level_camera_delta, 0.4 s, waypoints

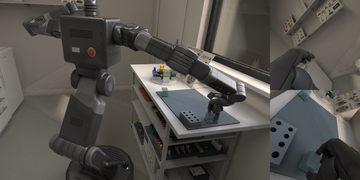R 433 500 798, 0 100 0, -7 0 100, 23, tips 15 20 124, 15 73 125, 6 44 74, -10 40 66, -21 39 60. L -530 94 1544, -30 82 49, 43 57 -70, 96, tips 15 12 123, 21 -106 124, 4 -106 125, -13 -107 122, -28 -104 102. Base. Camera 1367, 2 41 91, 100 -4 0

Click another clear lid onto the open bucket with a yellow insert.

R500490500500500500483t502525494i504475493m500500497r500500497l501500497 L500500500 B500500500
